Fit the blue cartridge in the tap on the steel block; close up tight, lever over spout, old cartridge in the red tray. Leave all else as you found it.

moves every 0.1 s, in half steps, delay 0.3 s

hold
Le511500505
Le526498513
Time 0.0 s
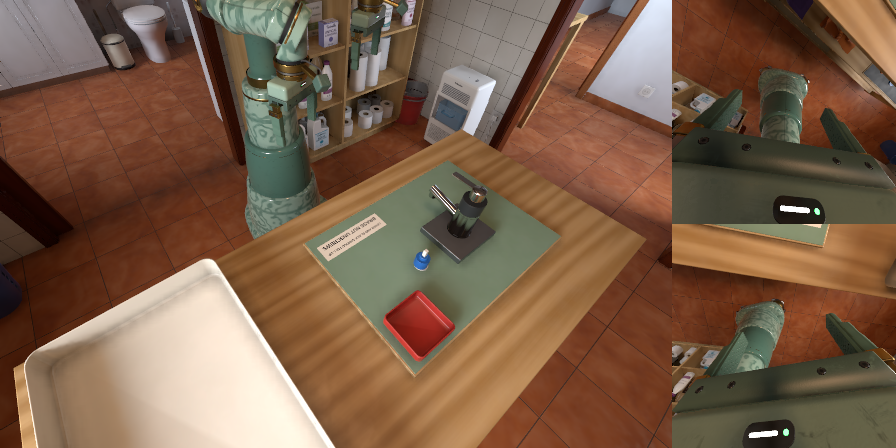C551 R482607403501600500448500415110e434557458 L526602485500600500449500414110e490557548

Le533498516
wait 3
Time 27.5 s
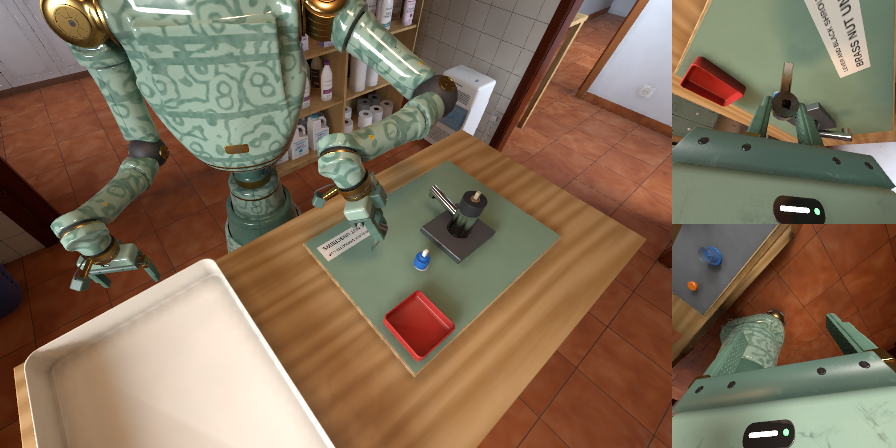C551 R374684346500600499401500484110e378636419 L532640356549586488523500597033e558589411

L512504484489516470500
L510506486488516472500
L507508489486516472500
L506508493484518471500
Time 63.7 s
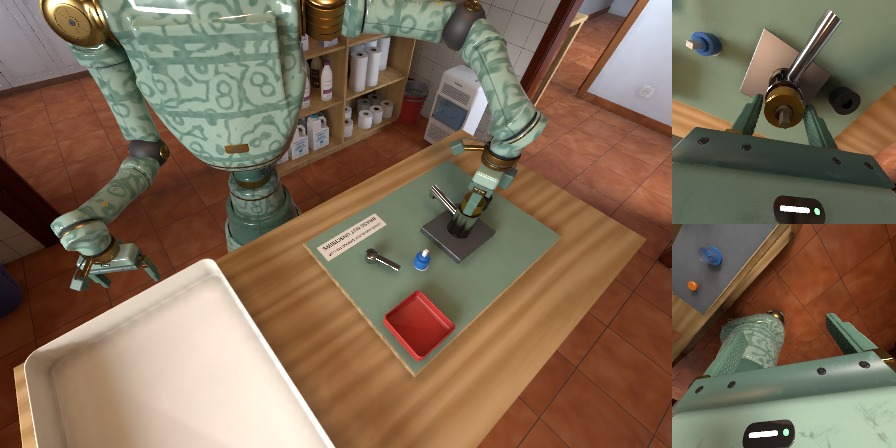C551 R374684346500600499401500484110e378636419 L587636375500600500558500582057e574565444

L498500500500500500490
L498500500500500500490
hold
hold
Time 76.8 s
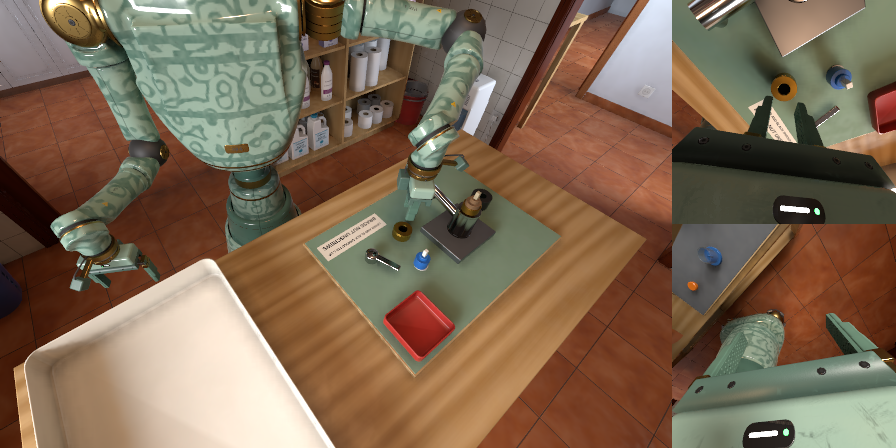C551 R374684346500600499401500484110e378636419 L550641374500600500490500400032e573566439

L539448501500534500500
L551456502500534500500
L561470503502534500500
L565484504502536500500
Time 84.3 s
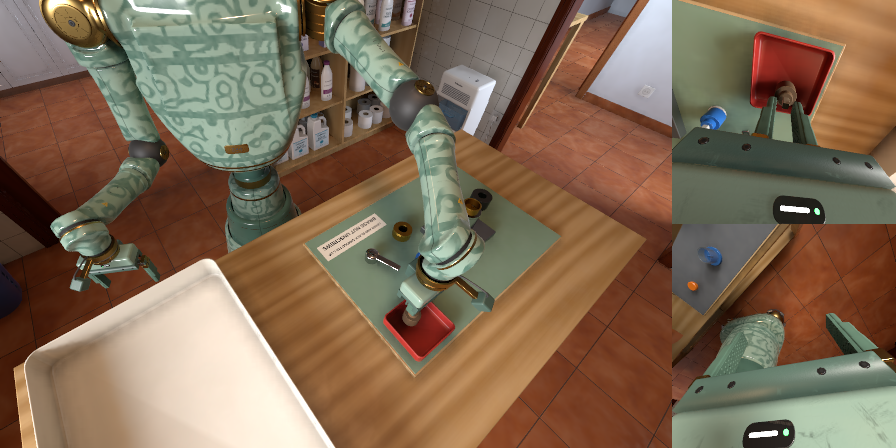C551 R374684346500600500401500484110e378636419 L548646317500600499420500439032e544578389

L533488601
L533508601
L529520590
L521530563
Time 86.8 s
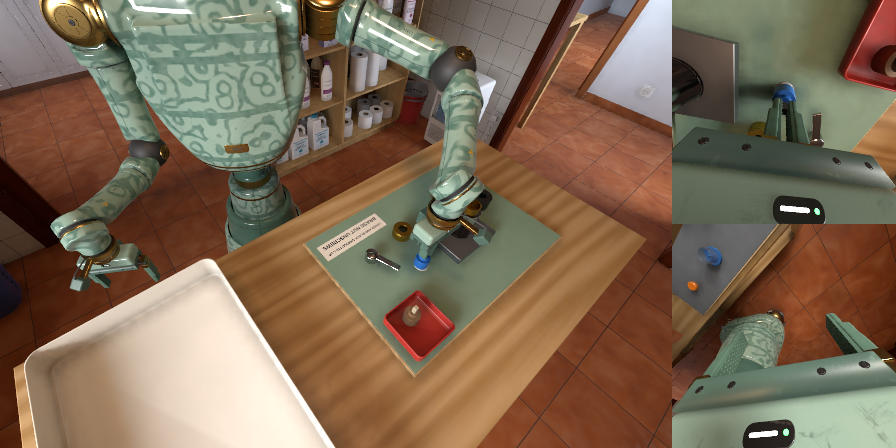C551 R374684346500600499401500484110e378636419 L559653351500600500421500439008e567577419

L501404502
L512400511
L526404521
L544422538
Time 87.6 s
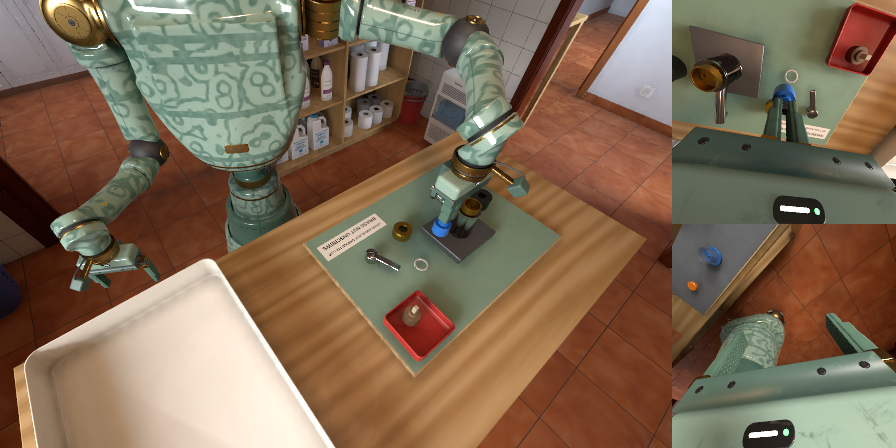C551 R374684346500600499401500484110e378636419 L564623355500600499421500439008e571565427

L568504558
L544518540
L522526520
L509518506
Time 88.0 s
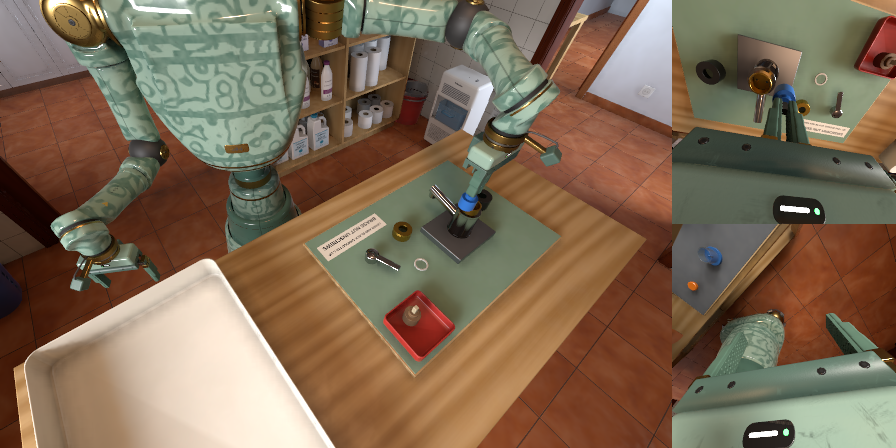C551 R374684346500600499401500484110e378636419 L581619370500600500421500439008e574562442

L501506502
hold
hold
L498504500
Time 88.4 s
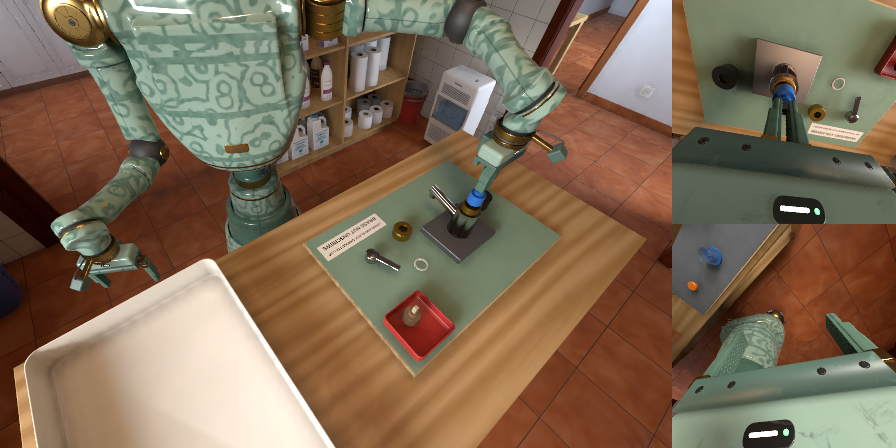C551 R374684346500600499401500484110e378636419 L588623375500600500421500439008e574562446

L498510500
L498514501
L498514501
hold
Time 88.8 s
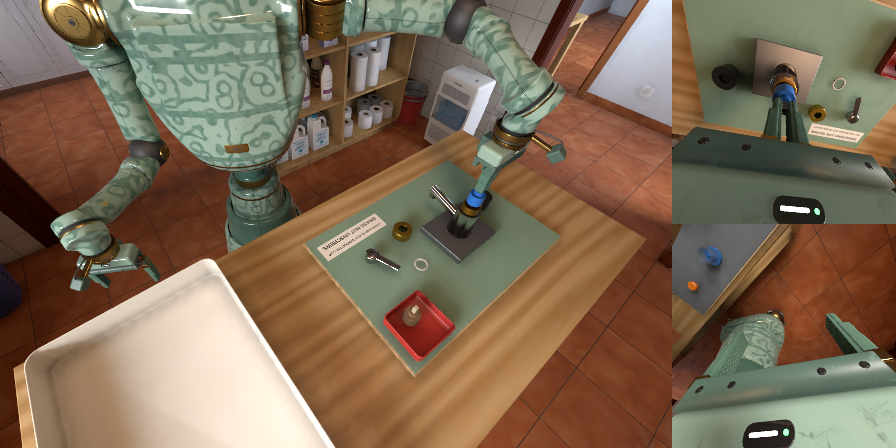C551 R374684346500600499401500484110e378636419 L587624375500600500421500439008e574562446

hold
L500500502
hold
hold
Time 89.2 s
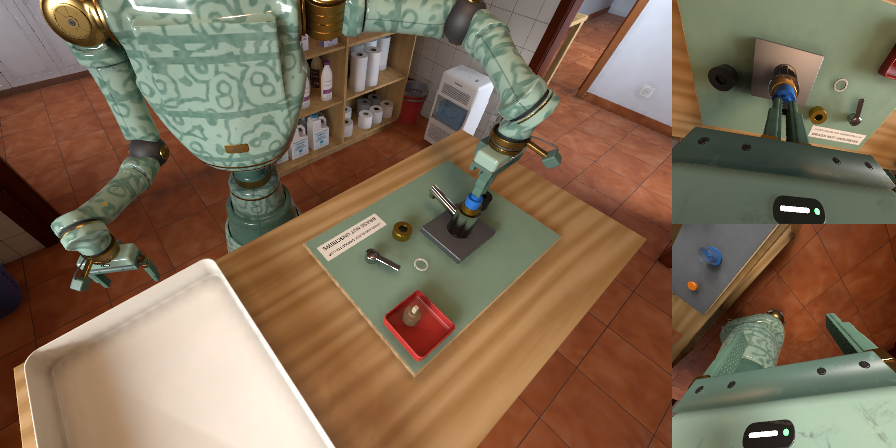C551 R374684346500600499401500484110e378636419 L587626376500600500421500439008e574562446

L500508500501500502500
L500518500
L498518500
L498512501
L500506502
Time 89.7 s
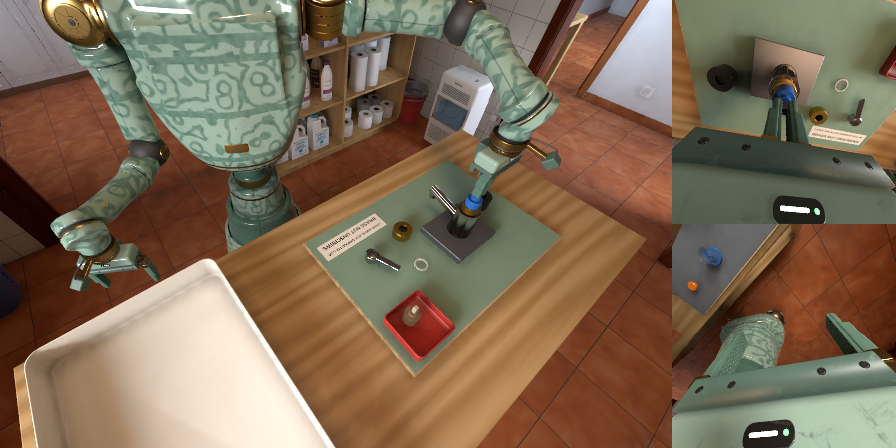C551 R374684346500600499401500484110e378636419 L587628376499600500421500439008e574562446

hold
hold
L502500500500500500500
hold
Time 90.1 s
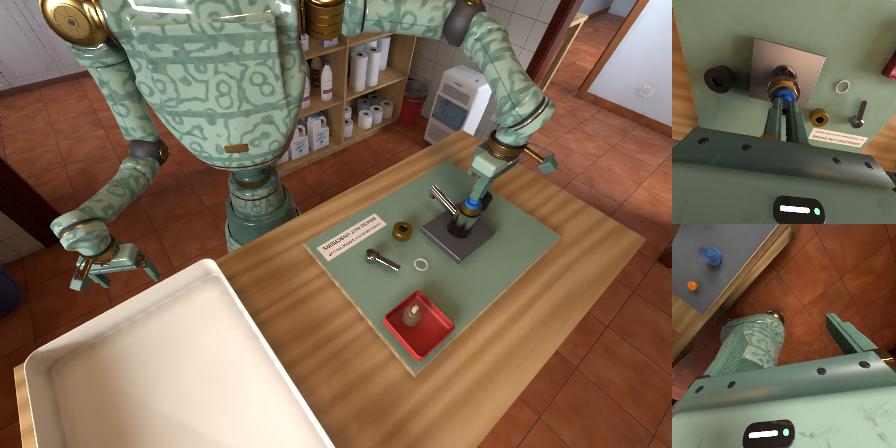C551 R374684346500600499401500484110e378636419 L587630375500600500421500439008e574563445

hold
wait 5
L500498500500500500510
L500500500500500500507
L500500500500500500509
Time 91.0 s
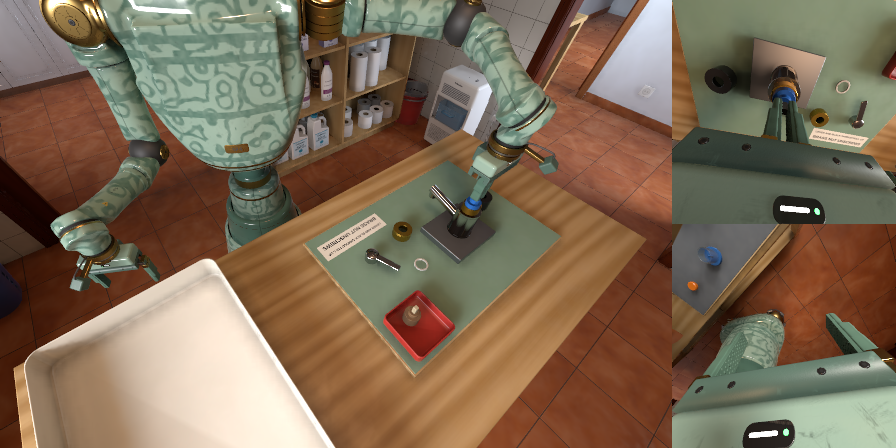C551 R374684346500600499401500484110e378636419 L587630375500600500421500439008e574563445

L498498501
L498494501
L498476501
L496452501
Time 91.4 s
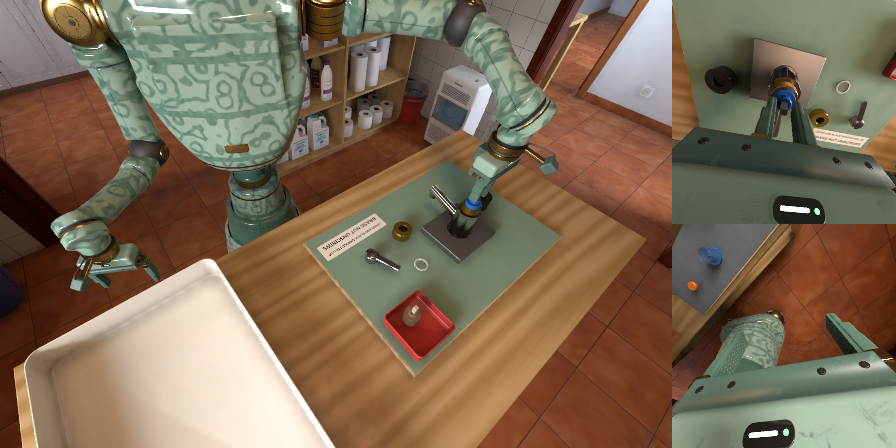C551 R374684346500600499401500484110e378636419 L587630376500600500421500439022e574563445

L480448499500492500500
L453462499500480500540
L438480499500472500540
L435492498500468500532
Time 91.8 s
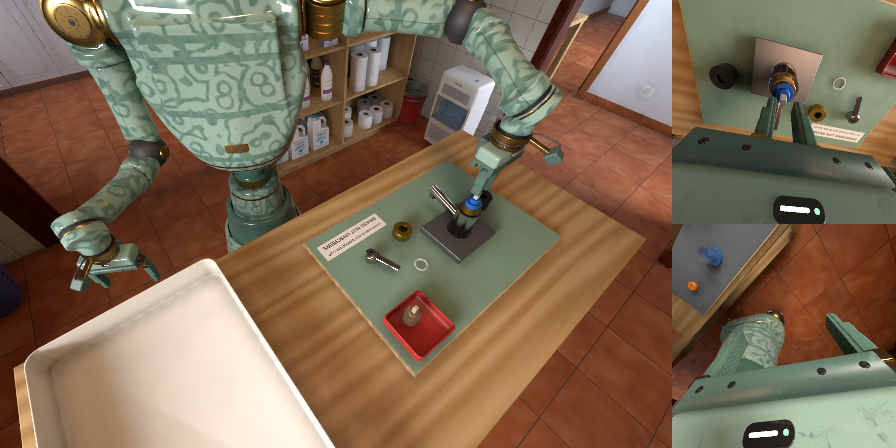C551 R374684346500600499401500484110e378636419 L586623376500600500422500438022e574562446

L431498497502464500500
L431502497502464500500
L433508498500466502500
L435518498500466502500
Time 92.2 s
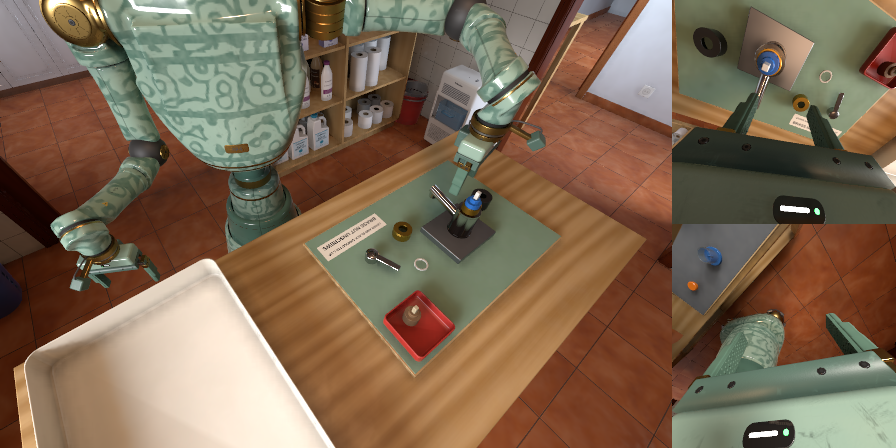C551 R374684346500600499401500484110e378636419 L571619375500600500440500420069e574561447

L443530498500464500500
L451544498500464500500
L461554499500466502500
L473560500500466500500
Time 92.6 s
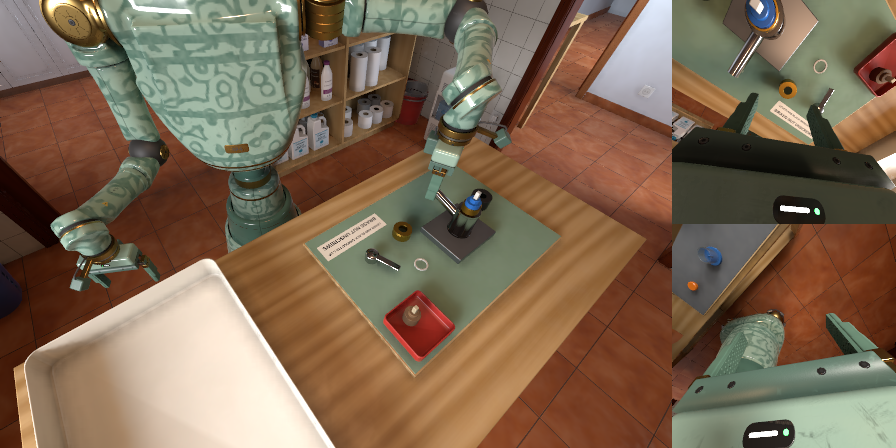C551 R374684346500600499401500484110e378636419 L557623374500600500464500407069e574563444

L484564500500466500500
L491566502500466500500
L496566501498466500500
L500566502498468500500
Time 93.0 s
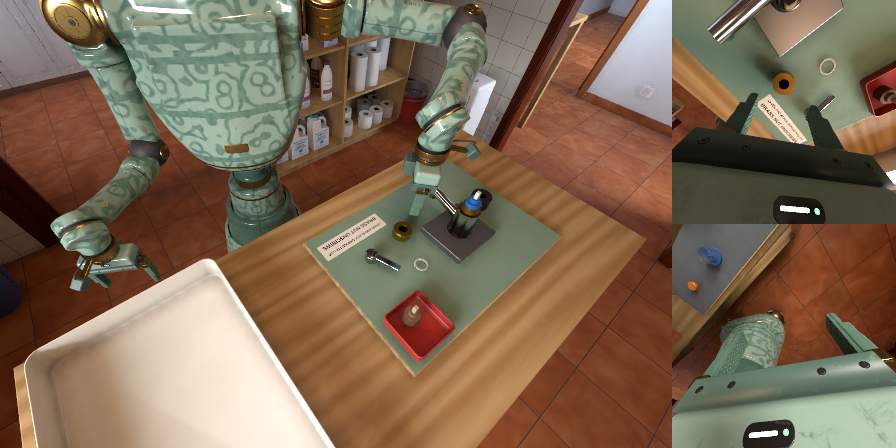C551 R374684346500600499401500484110e378636419 L551634374500600500486500401069e574565441

L500560502500478500500
L500550500500490500500
L500532500
L500512502
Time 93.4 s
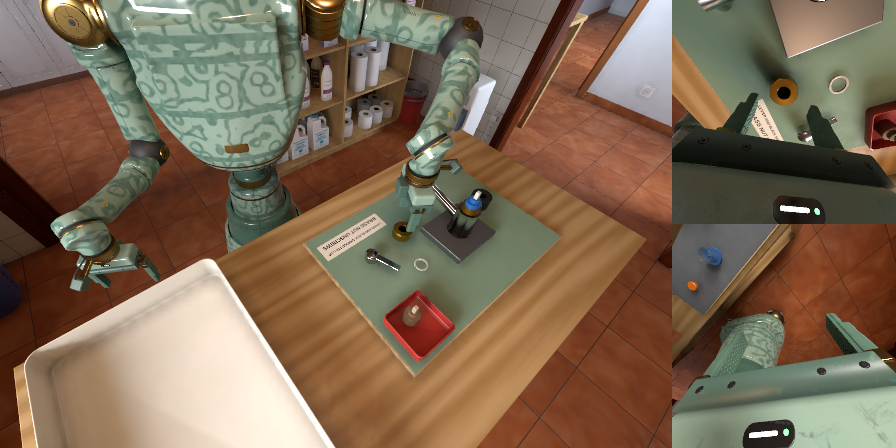C551 R374684346500600499401500484110e378636419 L550651374500600500512500401069e573571438

hold
hold
L500502500
L502518500
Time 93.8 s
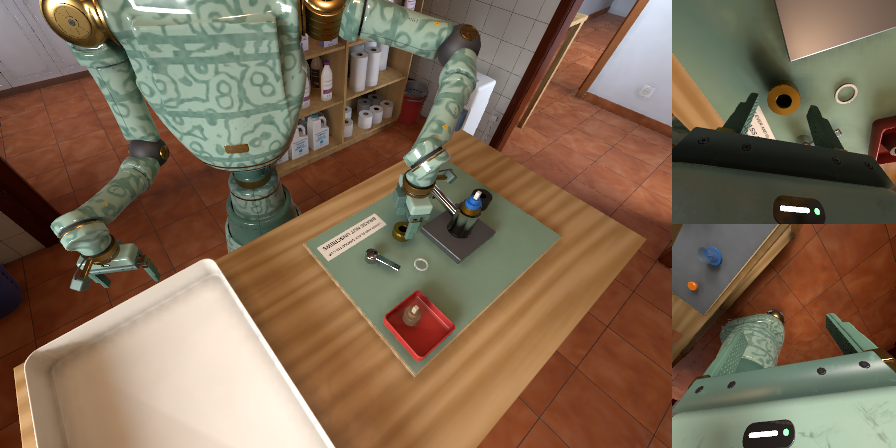C551 R374684346500600499401500484110e378636419 L550655374500600500513500401069e572573437

L501534502e497506489
L500538502
L500530500
L500516502
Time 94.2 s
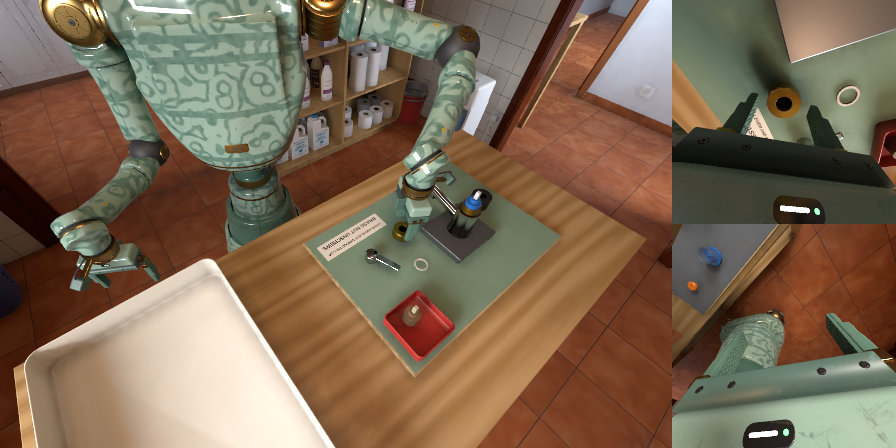C551 R374684346500600499401500484110e378636419 L550658374500600500513500401069e572574436

hold
L500500500
L500500500500500500460
L500500500500500500460
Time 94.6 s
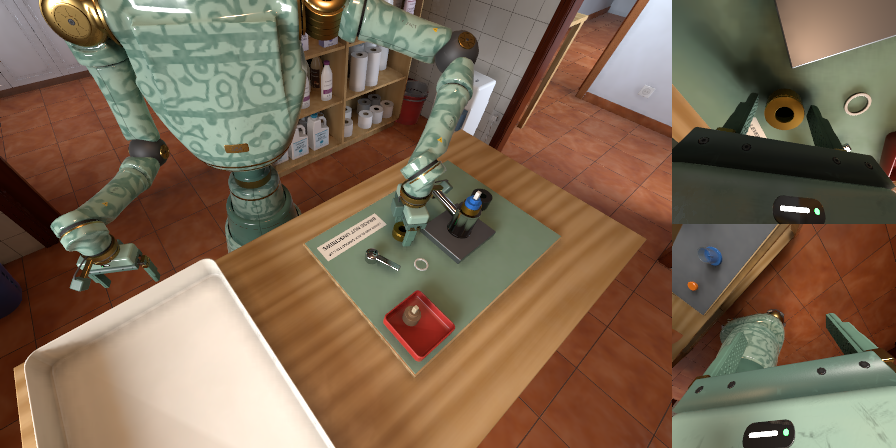C551 R374684346500600499401500484110e379636419 L550664374500600500513500401069e571575435

L500498500500500500460
L500498500500500500490
L500494500500500500490
L500474500500500500490
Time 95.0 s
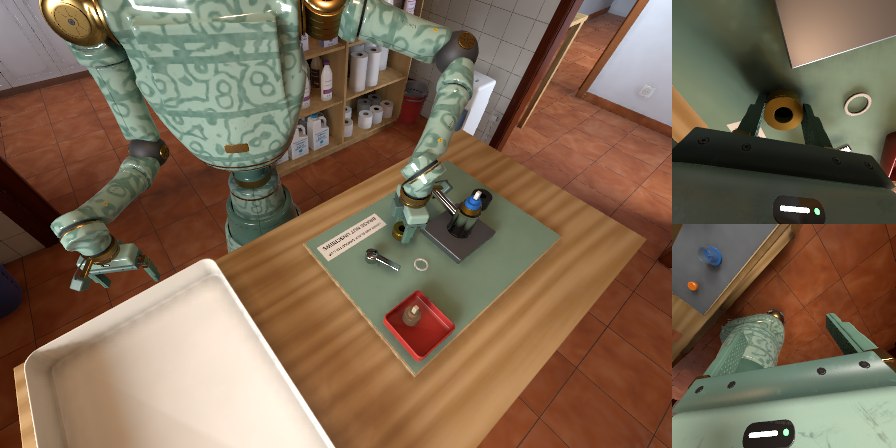C551 R374684346500600499401500484110e379636419 L550664374500600500513500401048e571575434

L500448500
L500424502
L500408500
L500400500500500500500
L502396500
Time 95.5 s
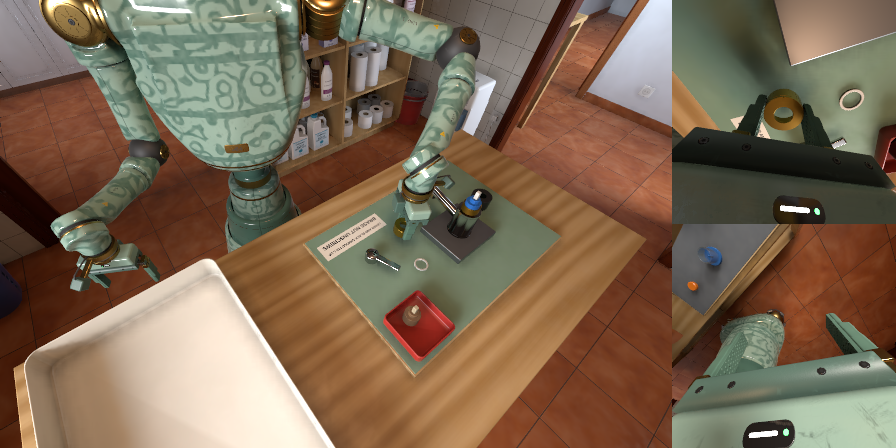C551 R374684346500600499401500484110e379636419 L550656374500600500513500401048e572571437

L514398501
L529406501
L553424501
L578442503
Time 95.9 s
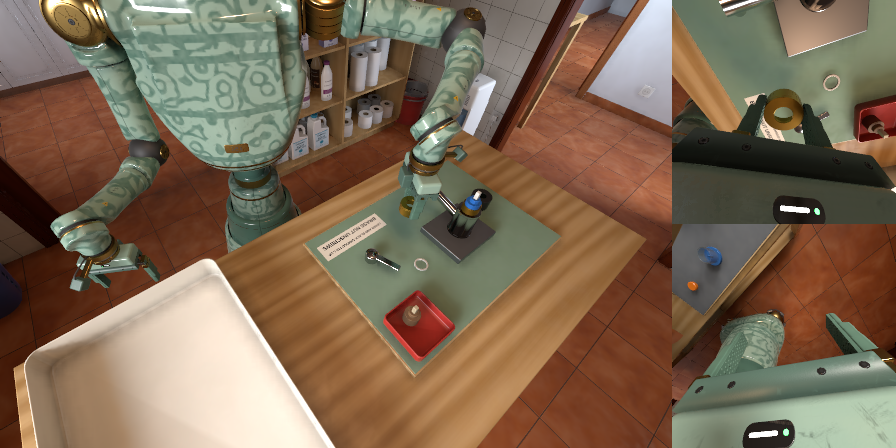C551 R374684346500600499401500484110e379636419 L551634374500600499513499401048e574564442

L592468504
L600488504
L602496505
L596506503
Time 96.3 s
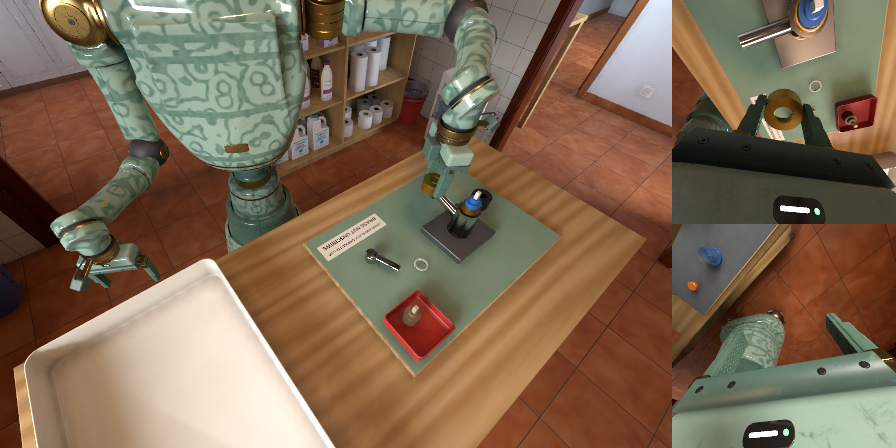C551 R374684346500600499401500484110e379636419 L562620375500600500513500401048e574561446

L565536502
L533562502
L512562501
L502546500
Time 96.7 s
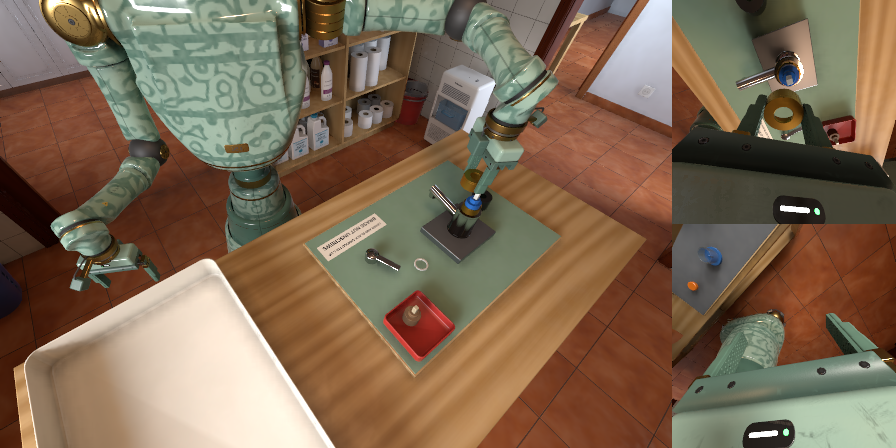C551 R374684346500600499401500484110e379636419 L585620376499600500513500401048e574561446

L498524501
L498506501
hold
hold
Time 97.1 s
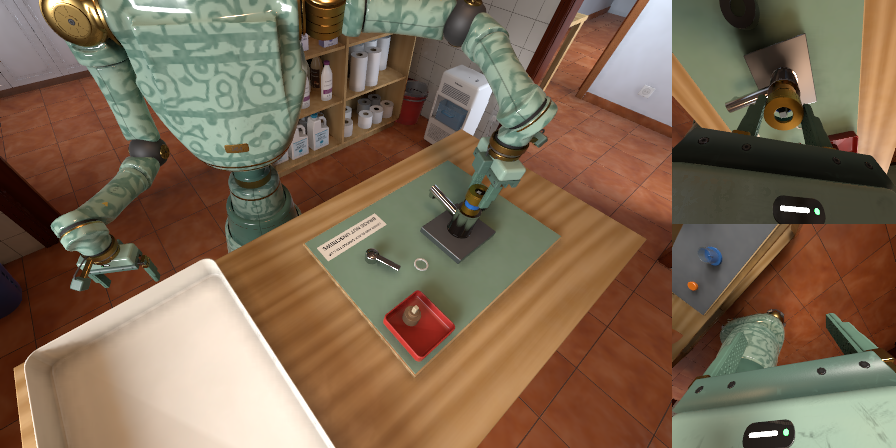C551 R374684346500600499401500484110e379636419 L588632376500600500513500401048e574563445

L498502500
L496506499
L498506500
L498506500
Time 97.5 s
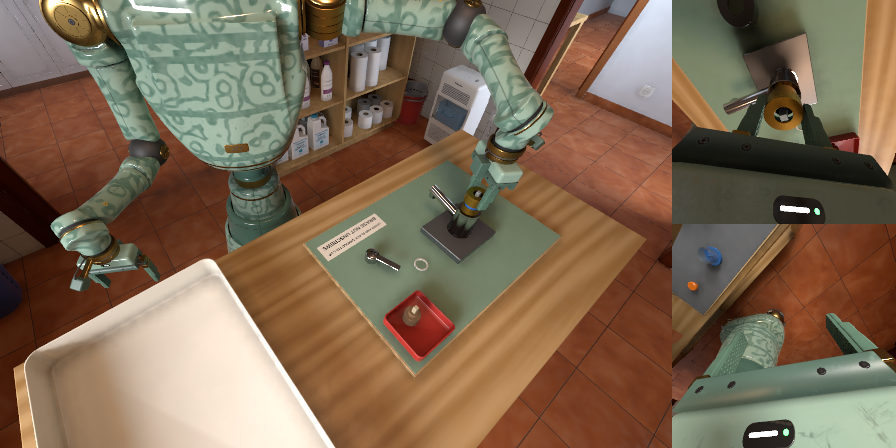C551 R374684346500600499401500484110e379636419 L588632376500600500513500401048e574563445

L498508500
L500510500
hold
hold
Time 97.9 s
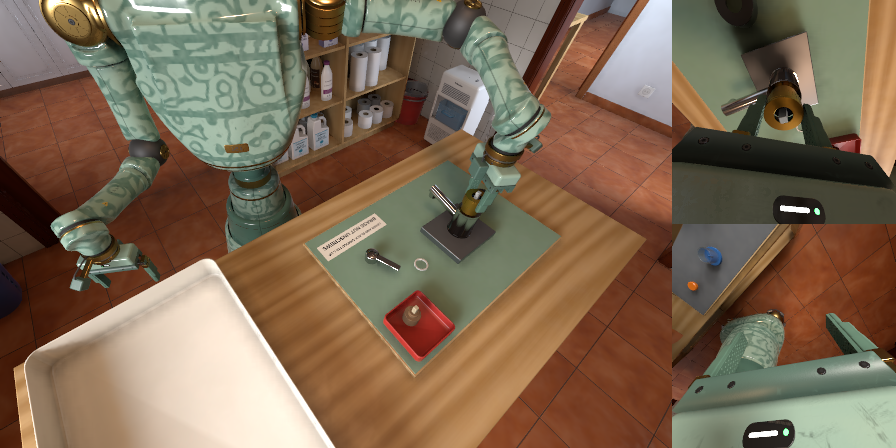C551 R374684346500600499401500484110e379636419 L588634375500600500513500401048e574564445

hold
hold
L501502502
hold
L503502503
L503504503
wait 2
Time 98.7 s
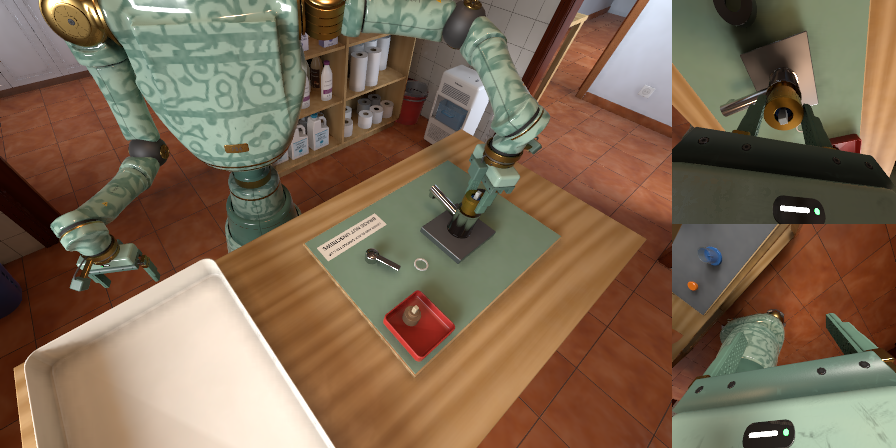C551 R374684346500600499401500484110e379636419 L588634375500600499513499401048e574564445

hold
L500504500
L500510500500508500500
L500506500500542500500
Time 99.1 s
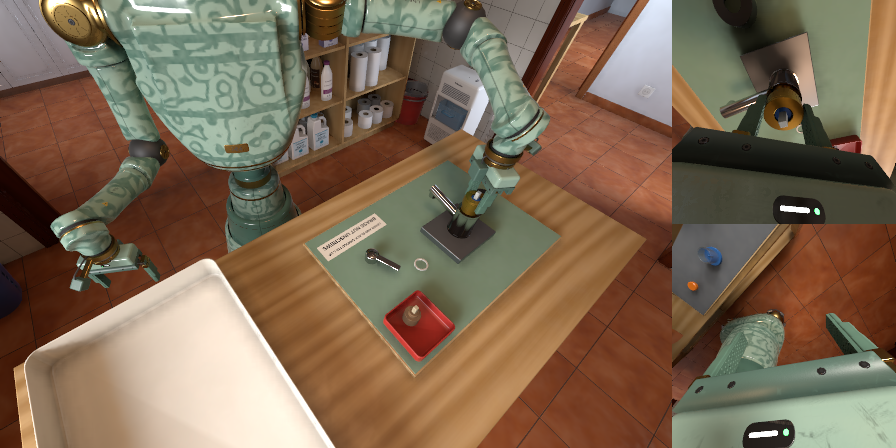C551 R374684346500600499401500484110e379636419 L588635376500600500513500401048e574564445

L500502500502580500500
L500502500500598500500
L498500500500600500500
L498500501500600500500
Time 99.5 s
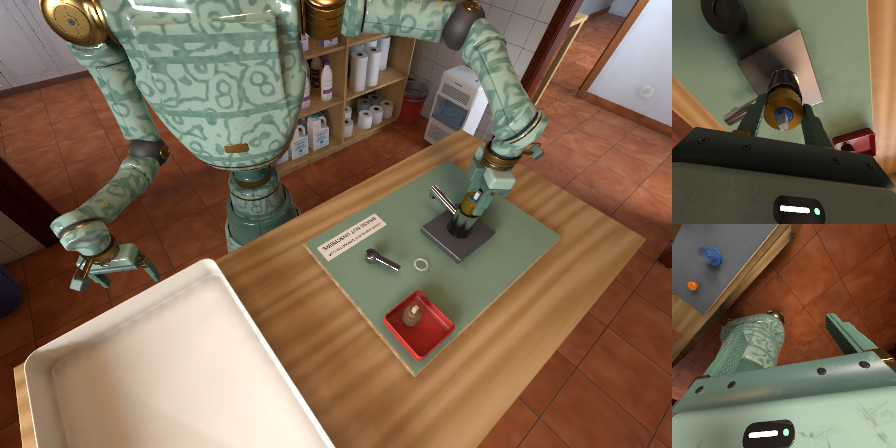C551 R374684346500600499401500484110e379636419 L588636375500600500482500402048e574565444

L498500501500602500500
L498500501500600500500
L500500502500600500500
L499500504501600502500
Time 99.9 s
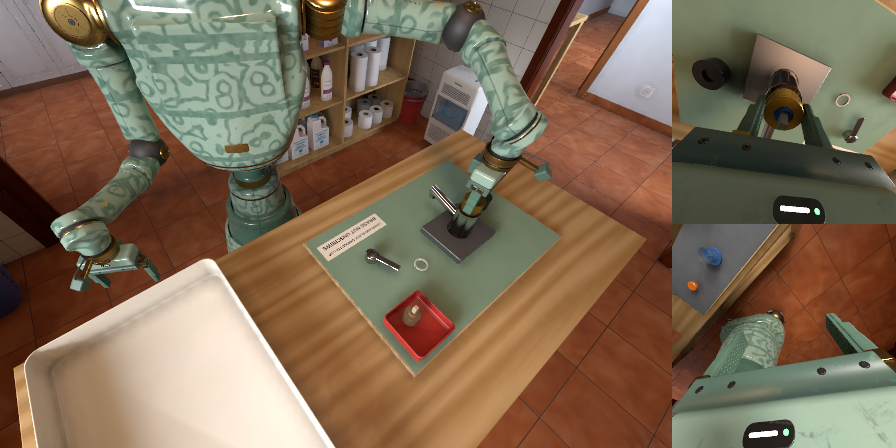C551 R374684346500600499401500484110e379636419 L588636375500600500418500442048e574565444

L499500504501600502500e501496496
L499500504500602502500
L501500504501600502500
L501500504502600500500
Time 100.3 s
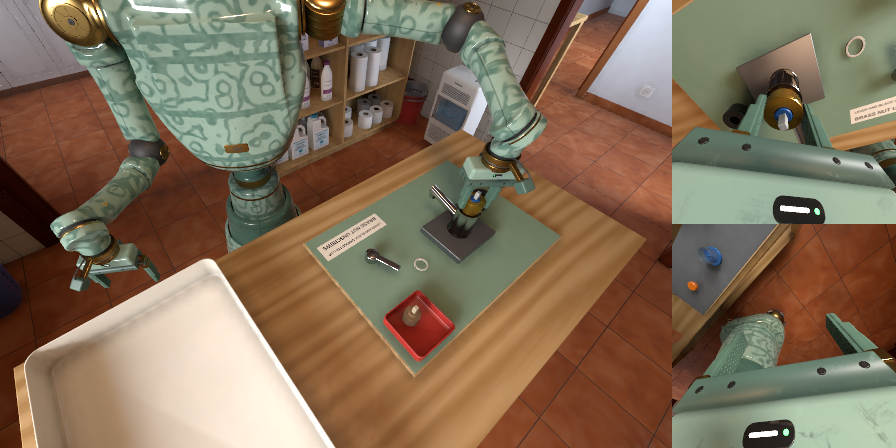C551 R374684346500600499401500484110e379636419 L587636375501600500401501515048e574565444

L501500504502600500500
L501500504501600502500
L501500502501600502500
L501500502502600500500
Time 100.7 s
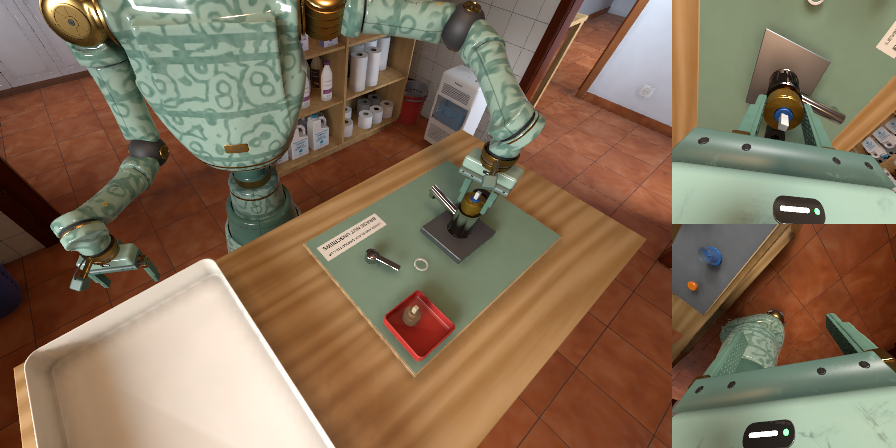C551 R374684346500600499401500484110e378636419 L587636375501600500440501580048e574565444

L501500502502598500500
L501500502502600500500
L501502502502594500510
L502502500502558500509
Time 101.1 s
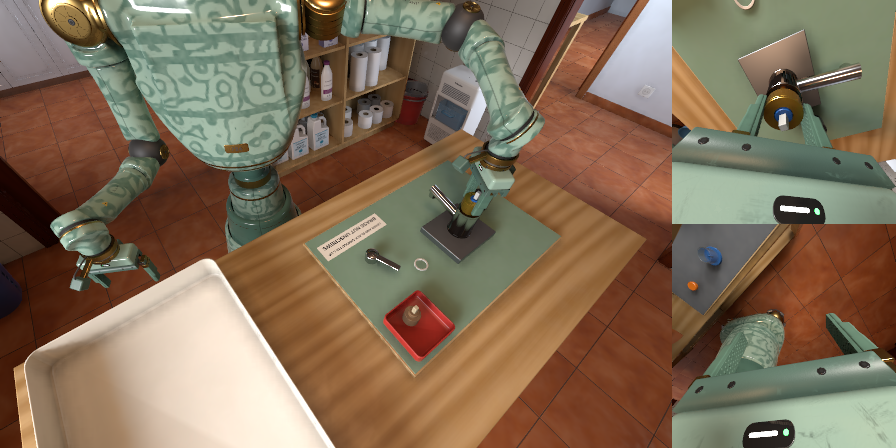C551 R374684346500600499401500484110e378636419 L587636376501600499512501599048e574565445

hold
hold
L500498502500492500500
L500498502500456500500
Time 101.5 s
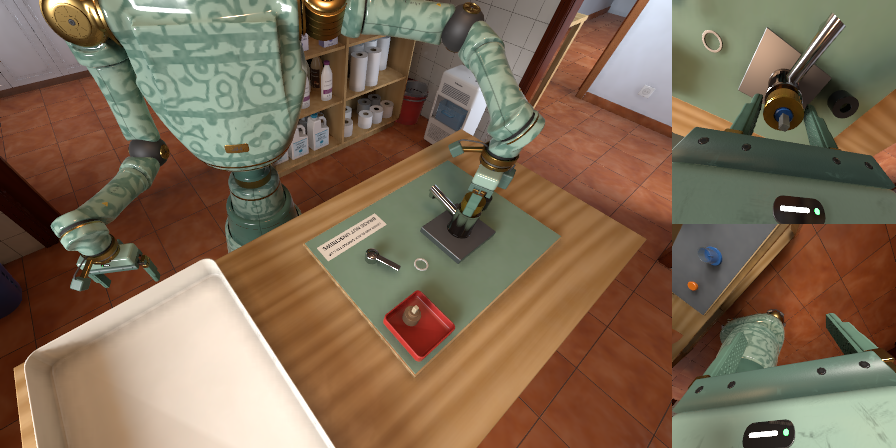C551 R374684346500600499401500484110e379636419 L587637376500600500554500584057e574566445

L500498500500418500500
L500498498500400500500
L500498500500398500500
L500498500500398498500e501494496
